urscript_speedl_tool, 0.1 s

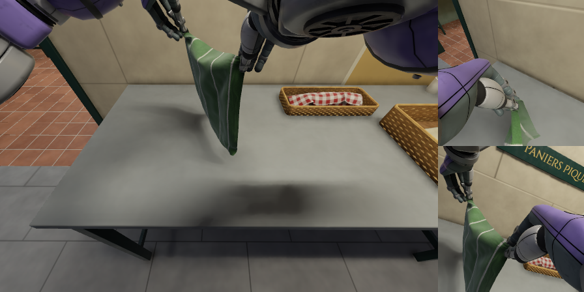R 43 123 300, -16 89 42, 21 -39 90, 0, tips 14 44 124, 20 53 126, 3 46 125, -12 47 121. L -94 122 505, 36 87 33, 79 -10 -61, 0, tips 17 -46 125, 22 -56 127, 3 -51 127, -13 -47 122. Base. Head 0 49. Camera 463, 0 75 66, 100 0 0

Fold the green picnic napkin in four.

speedl(in_tool([0.064, -0.035, 0.007, 0.00, 0.00, 0.00]), a=5) # right
rq_move(255) # right
set_thumb([0.000, 0.000, 0.000]) # right
set_index([0.000, 0.000, 0.000]) # right
set_middle([0.000, 0.000, 0.000]) # right
set_ring([0.000, 0.000, 0.000]) # right
speedl(in_tool([-0.077, -0.054, -0.045, 0.07, 0.03, -0.09]), a=5) # left
rq_move(255) # left
set_thumb([0.000, 0.000, 0.000]) # left
set_index([0.000, 0.000, 0.000]) # left
set_middle([0.000, 0.000, 0.000]) # left
set_ring([0.000, 0.000, 0.000]) # left
set_base([0.000, 0.000, 0.00])
set_head([0.00, 0.00])
